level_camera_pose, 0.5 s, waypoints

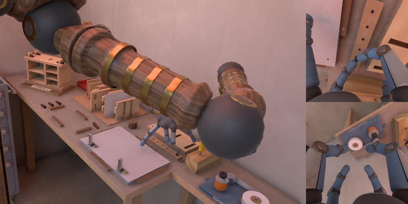R 342 529 850, 29 95 10, 50 -23 83, 70, tips 0 -45 179, 45 0 179, 0 45 179, -45 0 179. L 155 766 1220, 3 100 2, -21 -1 98, 6, tips 0 13 163, 132 0 168, 0 -13 163, -133 0 167. Base. Camera 822, 4 41 91, 99 -10 0
R586632463529595510550477583070t500500500i500500500m500500500r500500500 L539691555503600502479499598006t500500500i500500500m500500500r500500500 B500500500

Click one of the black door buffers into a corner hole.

R585632463529595509550477583070m501500500 L512688571516598507479497598000t500498499m500503497r501500501
